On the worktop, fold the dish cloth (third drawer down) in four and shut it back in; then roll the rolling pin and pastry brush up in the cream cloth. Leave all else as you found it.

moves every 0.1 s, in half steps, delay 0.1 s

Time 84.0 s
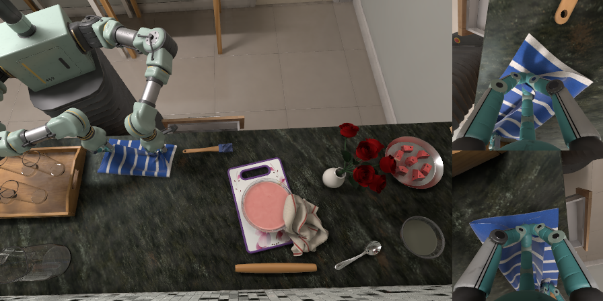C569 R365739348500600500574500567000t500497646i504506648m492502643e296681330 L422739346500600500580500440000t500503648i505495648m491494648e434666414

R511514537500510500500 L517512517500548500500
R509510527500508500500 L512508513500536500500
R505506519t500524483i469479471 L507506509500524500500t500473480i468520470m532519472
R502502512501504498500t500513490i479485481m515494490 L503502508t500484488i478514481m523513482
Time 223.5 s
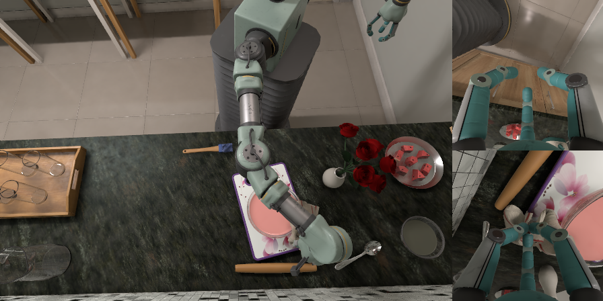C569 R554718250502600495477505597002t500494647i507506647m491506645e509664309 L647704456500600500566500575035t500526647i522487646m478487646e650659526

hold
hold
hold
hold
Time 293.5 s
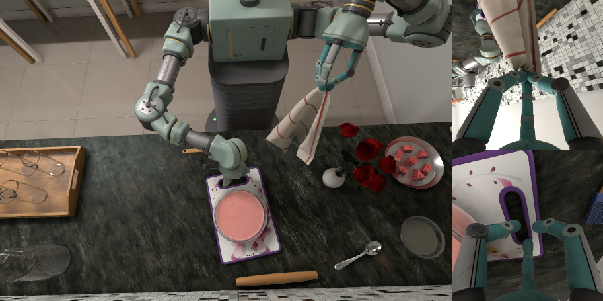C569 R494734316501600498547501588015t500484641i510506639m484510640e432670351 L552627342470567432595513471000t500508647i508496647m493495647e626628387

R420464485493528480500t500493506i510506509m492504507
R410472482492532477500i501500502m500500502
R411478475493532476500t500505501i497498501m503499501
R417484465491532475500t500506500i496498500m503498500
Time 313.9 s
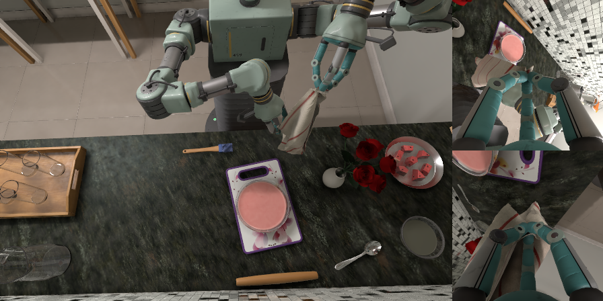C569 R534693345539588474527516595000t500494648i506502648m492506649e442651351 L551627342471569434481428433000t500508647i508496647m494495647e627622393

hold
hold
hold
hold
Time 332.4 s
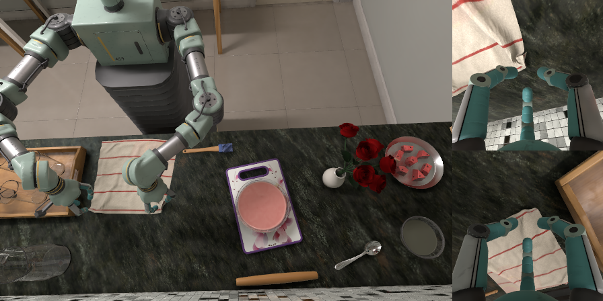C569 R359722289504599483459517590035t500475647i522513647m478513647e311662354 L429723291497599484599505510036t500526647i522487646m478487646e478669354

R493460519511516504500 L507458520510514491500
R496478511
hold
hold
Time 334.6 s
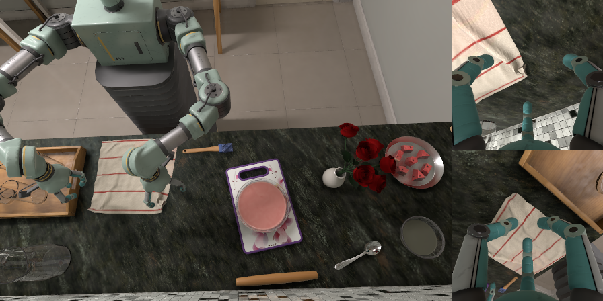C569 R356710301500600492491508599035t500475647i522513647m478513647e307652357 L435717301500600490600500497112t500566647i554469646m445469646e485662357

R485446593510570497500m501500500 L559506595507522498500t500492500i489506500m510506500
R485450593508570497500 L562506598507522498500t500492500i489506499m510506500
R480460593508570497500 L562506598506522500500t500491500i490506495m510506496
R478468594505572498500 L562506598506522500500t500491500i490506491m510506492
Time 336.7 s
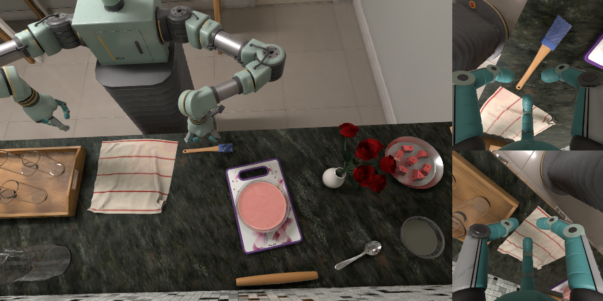C569 R342696357500600500598500520033t500475647i521512646m478513647e277652378 L468721352500600500591500458045t500531633i527485633m473485633e527664391

L500516496
L501534487500502500500
L502552479
L504570474
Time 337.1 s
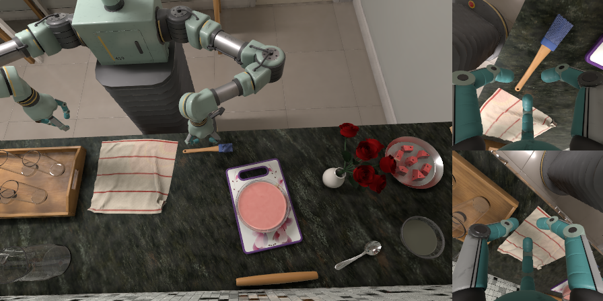C569 R342696357500600500598500520033t500475647i521512646m478513647e277652378 L468724351500600500590500457045t500531633i527485633m473485633e526665390

L503582471
L503582475
L501576481498502499500
L502562490
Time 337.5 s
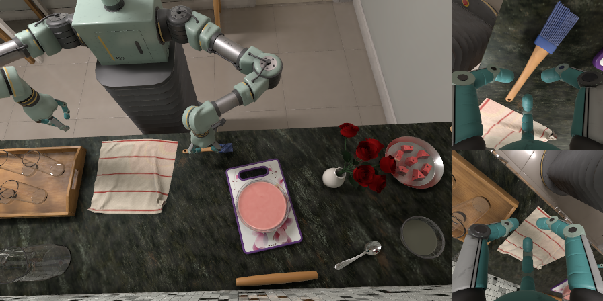C569 R343696357500600500598500520033t500475647i521512646m478513647e277652378 L468738346500600501590500457045t500531633i527485633m473485633e525673388

L501548496
L500532500
L500520500
hold
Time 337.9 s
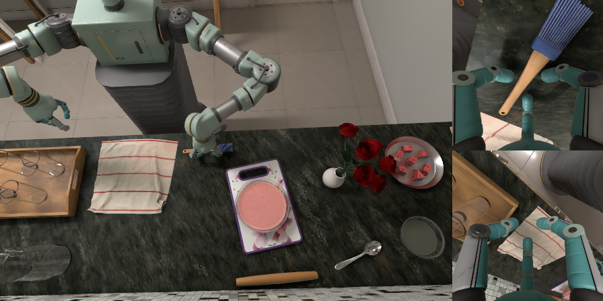C569 R343696357500600500598500520033t500475647i521512646m478513647e277652378 L468745345500600500590500456045t500531633i527485633m473485633e524676387

hold
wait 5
L497498501
hold
hold
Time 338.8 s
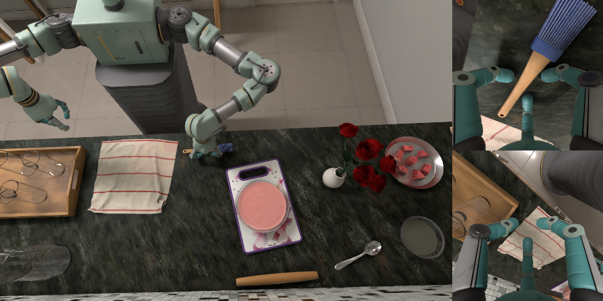C569 R342696357500600500598500520033t500475647i521512646m478513647e277652378 L468746345500600500590500456045t500531633i527485633m473485633e524677387

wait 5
L499500502
hold
Lt500498500i496502500m504502500
Lt500497500
Lt500496500i496502500m504502500
Lt500494500i496502500m504503500
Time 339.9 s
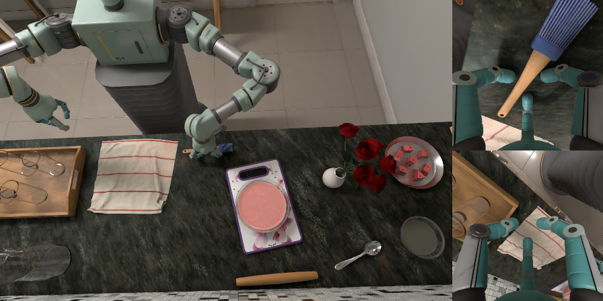C569 R342696357500600500598500520033t500475647i521512646m478513647e277652378 L468746345500600500590500456041t500529633i524486633m476486633e524677387

Li496502500m504502500
Lt500496500i496502500m504502500
Lt500497500i496503500m504502500
Lt500497500i496503500m504502500
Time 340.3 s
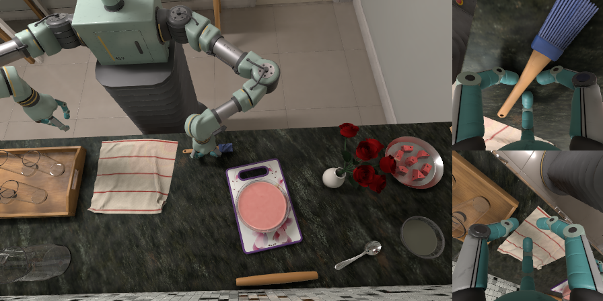C569 R342696357500600500598500520033t500475647i521512646m478513647e277652378 L468746345500600500590500456030t500523633i520488632m480489632e524677387

Lt500497500i501500500m504502500
L499500502t500496500i501500500m504503500
Lt500496500m505503500
Lt500495500m505503500
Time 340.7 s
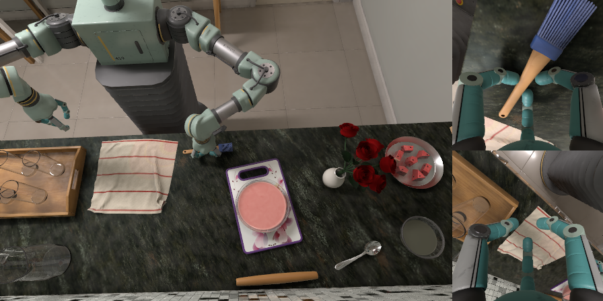C569 R342696357500600500598500520033t500475647i521512646m478513647e277652378 L468746345500600500590500456025t500521633i519489633m484491633e524677387

L500500504m505502500
Lt500496500m505503500
L500498504t500495500m505503500
Lt500495499m505503499
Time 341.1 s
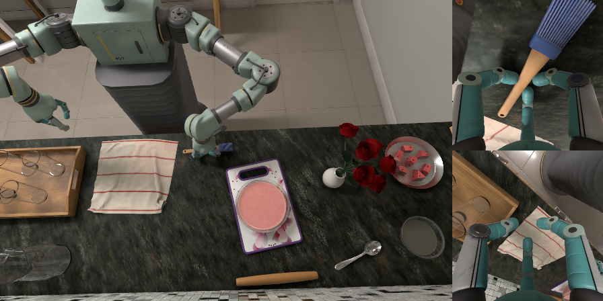C569 R342696357500600500598500520033t500475647i521512646m478513647e277652378 L468746345500600500590500456020t500517633i520488633m488493633e524677387

L501500503t500495499m506503499
Lt500495499i499501499m503501499
Lt500495499m501500499
Lt500495499
Lt500494499i499501499
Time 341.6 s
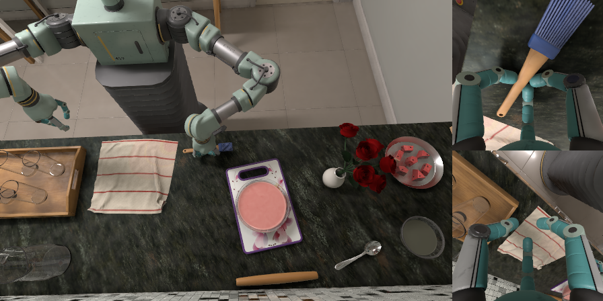C569 R342696357500600500598500520033t500475647i521512646m478513647e277652378 L468746345500600500590500456015t500511633i522487633m491496633e524677387

L499498504
Lt500494499
Lt500498498i497503498m503501498
L499500504t500496496i493506496m506503496
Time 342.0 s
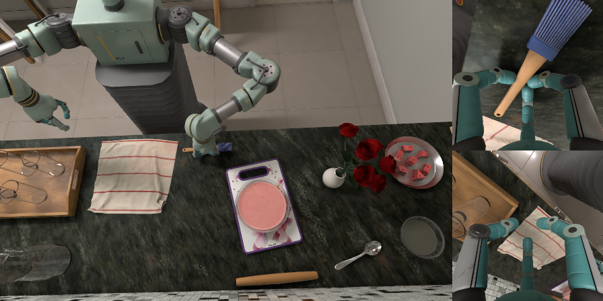C569 R343696357500600500598500520033t500475647i521512646m478513647e277652378 L468745345500600500590500456014t500508634i523485633m492495633e524677387

Lt500494494i490508494m509505493
Li490508494
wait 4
L499500502
hold
hold
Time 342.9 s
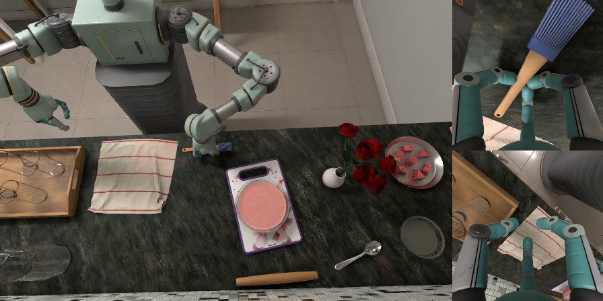C569 R342696357500600500598500520033t500475647i521512646m478513647e277652378 L468746345500600500590500456011t500508632i522486632m494497631e524677387

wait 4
L499498502
L499494502
L499488502
L499478502
L499464502
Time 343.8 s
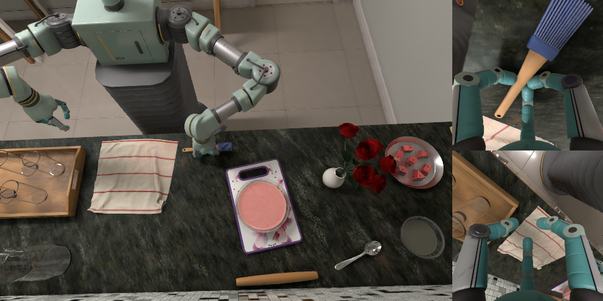C569 R343696357500600500598500520033t500475647i521512646m478513647e277652378 L468745345500600500590500456011t500508632i521486632m494497631e524677387

L496450500
L480438496
L460436493
L426446486
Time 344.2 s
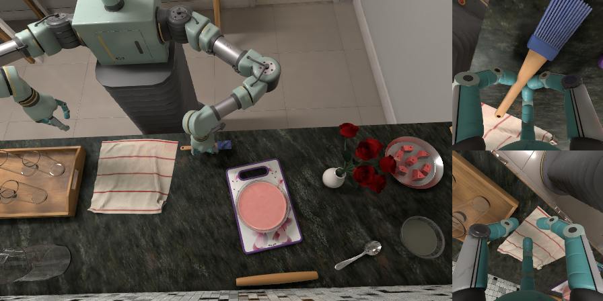C569 R343696357500600500598500520033t500475647i521512646m478513647e277652378 L466737344500600500590500456011t500508632i521486632m494497631e523673385

L398462481502502501500
L371476472
L355486470500502500500
L347492469500502500500
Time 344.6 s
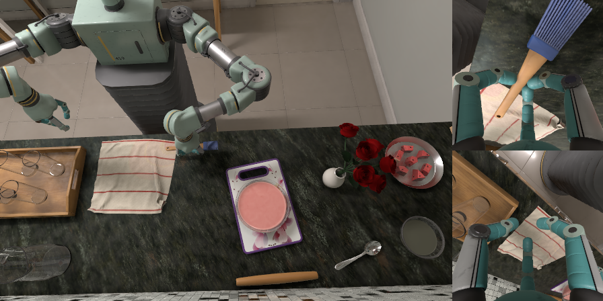C569 R343696357500600500598500520033t500475647i521512646m478513647e277652378 L451732341500600500589500455011t500508632i521486632m494497631e515671377

L344494470
L344494470500504500500
L345496468
L345496468
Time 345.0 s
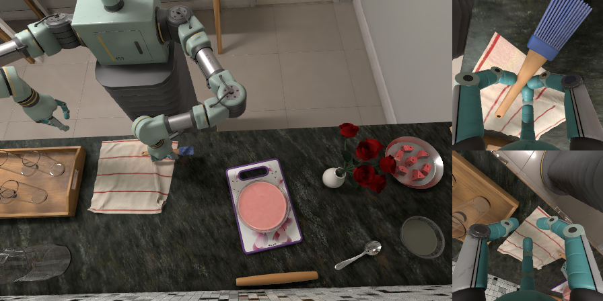C569 R342696357500600500598500520033t500475647i521512646m478513647e277652378 L427732336500600501589500454011t500508632i521486632m494497631e496672362

L347496469499502502500
L357500471
L370504474497502501500
L400516482497502501500
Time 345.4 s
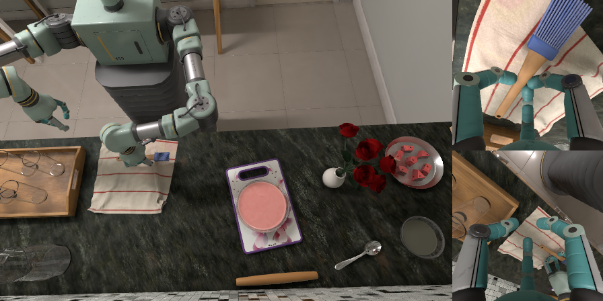C569 R342696357500600500598500520033t500475647i521512646m478513647e277652378 L404732330500600501588500453011t500508632i521486632m494497631e473672353

L428526486
L460536493
L482544497
L496544500
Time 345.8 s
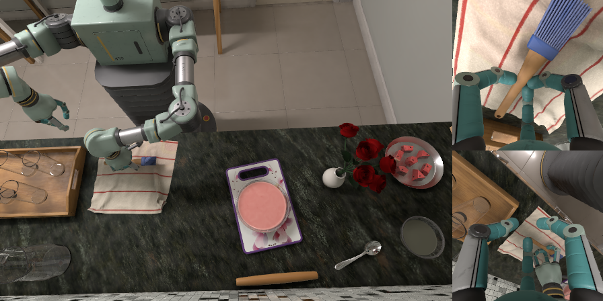C569 R342696357500600500598500520033t500475647i521512646m478513647e277652378 L392736328500600500588500452011t500508632i521486632m494497631e459674351

L501540503
L501532503
L501522503i491507495
Lt500500498i494505497m501500498
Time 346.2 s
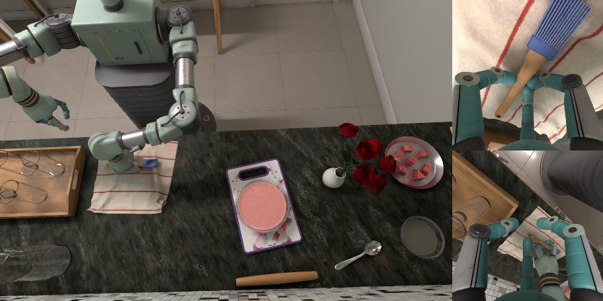C569 R342696357500600500598500520033t500475647i521512646m478513647e277652378 L392743328500600500588500452011t500508632i521486632m494497631e458679351

Lt500512501i500502499m489493501
Lt500518502i504499501m482489502
Lt500518502m481488502
Lt500512501i504498501m487492501
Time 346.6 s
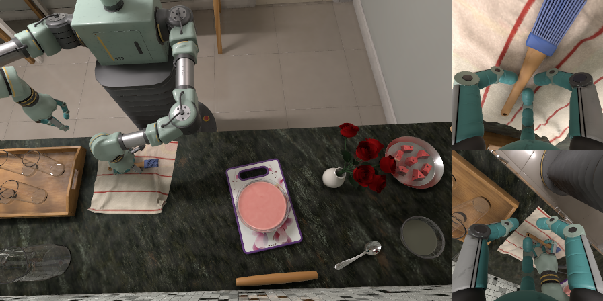C569 R342696357500600500598500520033t500475647i521512646m478513647e277652378 L391744328500600500588500452030t500522633i523487632m482490632e458680351

Lt500505500i502499500m495497500
Lt500501499
L503496503
L503490503
L503478503
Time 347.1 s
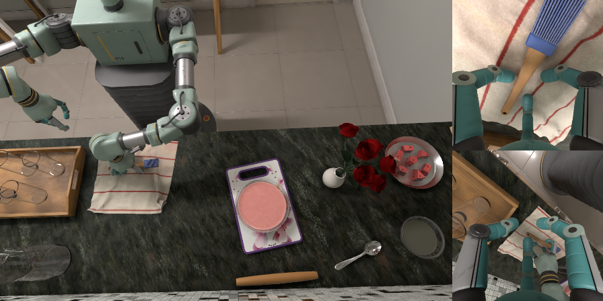C569 R342696357500600500598500520033t500475647i521512646m478513647e277652378 L391744328500600500588500452043t500530633i526485633m474485632e458680351

L503458503
L505438504
L520418510500496500500
L540408518500492500500
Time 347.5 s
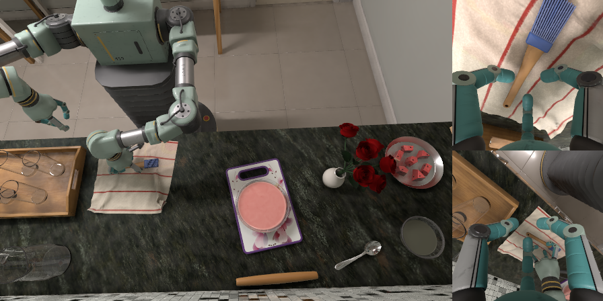C569 R342696357500600500598500520033t500475647i521512646m478513647e277652378 L392738328500600500588500452043t500529633i526485633m474485632e459677351

L571406528500486500500
L600410540500480500500
L625414549502474501500
L638418555502472501500
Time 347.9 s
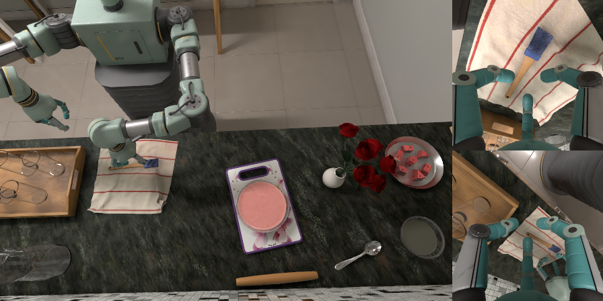C569 R342696357500600500598500520033t500475647i521512646m478513647e277652378 L402724332500600499591500459043t500529633i526485633m474485632e468668352

L644420559502470501500
L644422559501470498500
L635426556501472498500
L620434550501476498500
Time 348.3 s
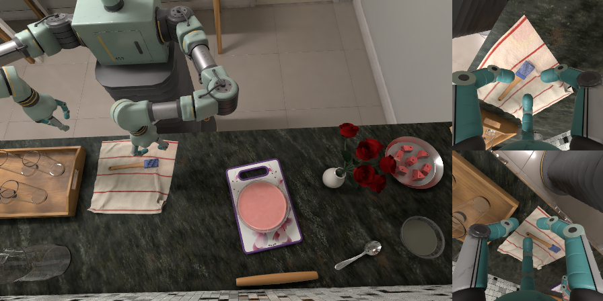C569 R342696357500600500598500520033t500475647i521512646m478513647e277652378 L424712340499600500597501474043t500529633i526485633m474485632e489661359

L592450539500482500500
L566464528502486501500
L538480517
hold
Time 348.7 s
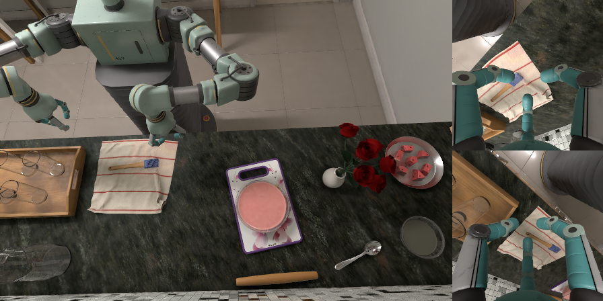C569 R342696357500600500598500520033t500475647i521512646m478513647e277652378 L439704346499600500599501484043t500529633i526485633m474485632e504657368

hold
hold
hold
Lt500502502i502499502m498499502
Lt500512509i511493510m489493510
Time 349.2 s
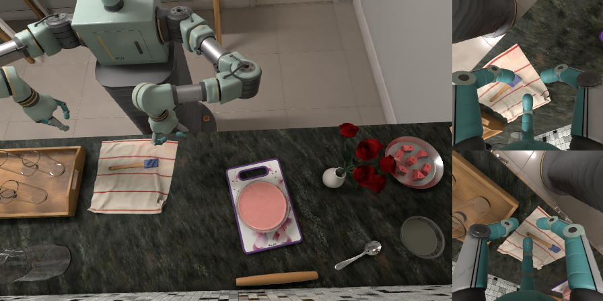C569 R342696357500600500598500520033t500475647i521512646m478513647e277652378 L440704347499600500599501485043t500530633i526485633m474485632e506656370

Lt500531515i528484516m472484516
Lt500542512i537479512m463479512
Lt500538504i533481504m468481504
Lt500523498i520488498m480488498
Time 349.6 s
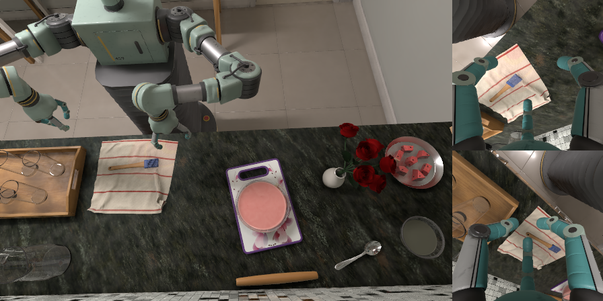C569 R342696357500600500598500520033t500475647i521512646m478513647e277652378 L440704347499600500599501485127t500572649i562464649m438464649e506656370

Lt500510498i509495498
hold
hold
B499501498
B497505491
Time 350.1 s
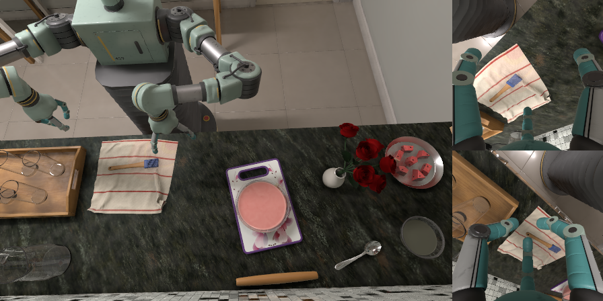C569 R342696357500600500598500520033t500475647i521512646m478513647e277652378 L440704347499600500599501485142t500582647i571459647m429459646e506656370

B495512481
B492519471
B489525462
B486530452
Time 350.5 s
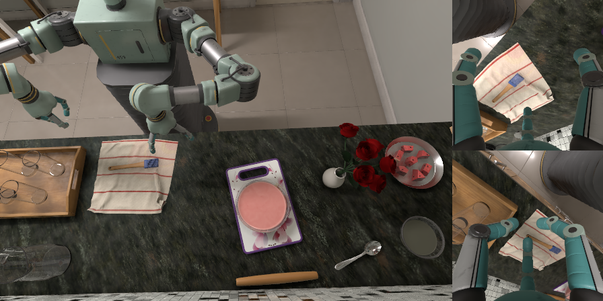C569 R341696361500600500599500515033t500475647i521512646m478513647e278652386 L438704346500600501598500481142t500582647i571459647m429459646e506656367

B484536444
B483541436
B481545430
B480548424
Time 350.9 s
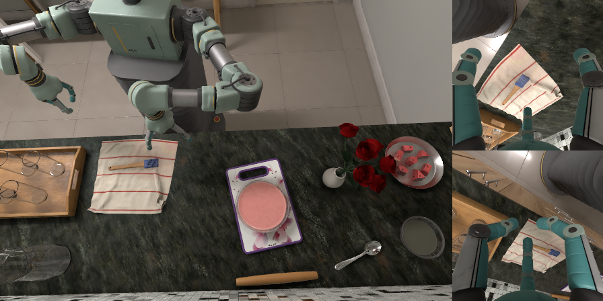C569 R343696377500600500600500500033t500475647i521512646m478513647e284652411 L437704348499600500594501466142t500582647i571459647m429459646e506656357

B479551420
B479553417
B478555415
L503498499 B478555415
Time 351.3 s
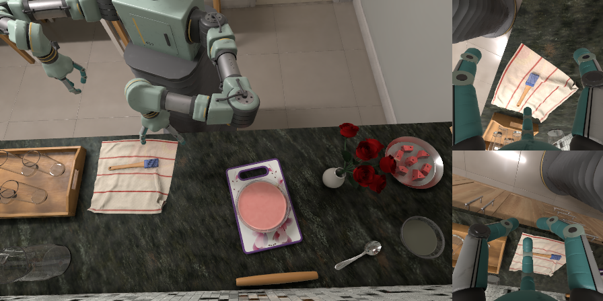C569 R349696399500600500597500477033t500475647i521512646m478513647e299652446 L433704350500600501584501446142t500582647i571459647m429459646e503656343

B478555415
B479553417
B480551420
B481548425
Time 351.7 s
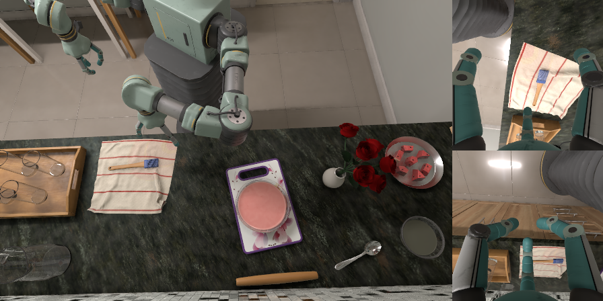C569 R361696421500600500589500454033t500475647i521512646m478513647e323652478 L431704352500600501568501427142t500582647i571459647m429459646e496656329

L500498500498500499500 B481544431
B483540437
B485535444
B487530452
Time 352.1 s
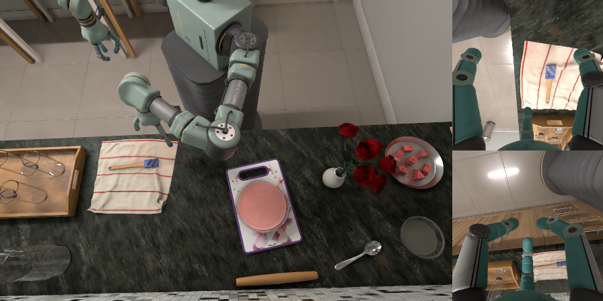C569 R374696436500600500578500437033t500475647i521512646m478513647e349652500 L429704354500600500552500415142t500582647i571459647m429459646e488656319

B489524462
B492518472
B494512482
B497505492
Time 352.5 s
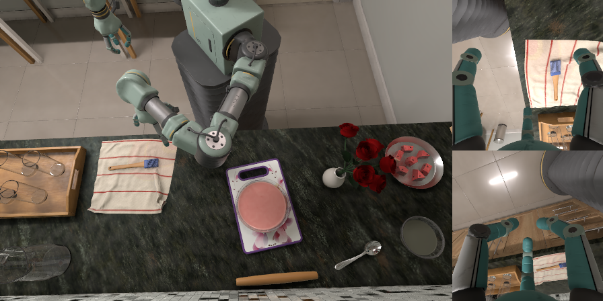C569 R383696443499600500570500429033t500475647i521512646m478513647e365652510 L428704356500600500542500409142t500582647i571459647m429459646e483656314

hold
hold
hold
hold
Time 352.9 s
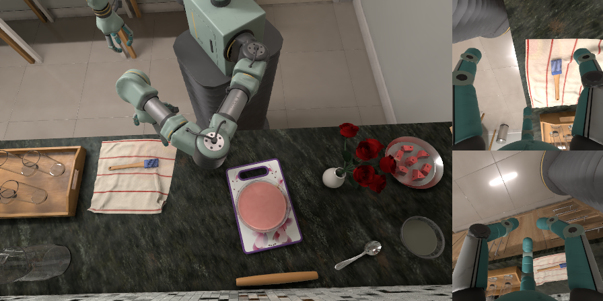C569 R384696445500600500569500428033t500475647i521512646m478513647e367652511 L428704357500600500540500409142t500582647i571459647m429459646e482656314

hold
L513496490500498500500t500496500i497502500m503502500
L519496475497496501500t500488500i490506500m511506500
L535496449497492501500t500488500i490506500m511506500
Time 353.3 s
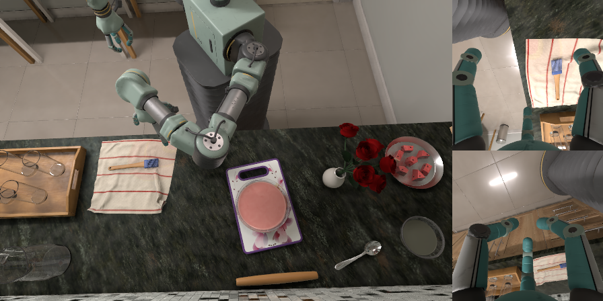C569 R384696445500600500569500428033t500475647i521512646m478513647e367652511 L428704356500600500541500409142t500581647i570460647m430459646e482656314

L553494422495488502500t500490500i491505500m510506500
L573492393493482502500t500494500i491505500m510506500
L587490373493480502500t500495500i491505500m510506500
L594490361491478501500t500495500i491505500m510506500
